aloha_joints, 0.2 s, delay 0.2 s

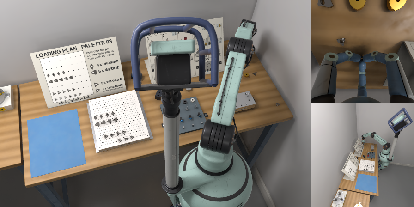R joints 38 58 58 5 59 -98, 507 -405 13, 0 0 -100, 52 85 0, 8, tips 0 -13 132, 10 5 132, -10 5 132. Torso joints 283. Base. Camera -523 415 1409, 53 -17 -83, -31 -95 -1
[0.655, 1.004, 1.009, 0.091, 1.028, -1.719, 0.05, 0.000, -0.013, 0.132, 0.010, 0.005, 0.132, -0.010, 0.005, 0.132, 0.283, 0.000, 0.000, 0.000]

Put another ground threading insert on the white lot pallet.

[0.647, 0.754, 1.285, 0.091, 1.002, -1.713, 0.00, 0.000, -0.010, 0.130, 0.005, 0.003, 0.128, -0.005, 0.003, 0.129, 0.283, 0.000, 0.000, 0.000]
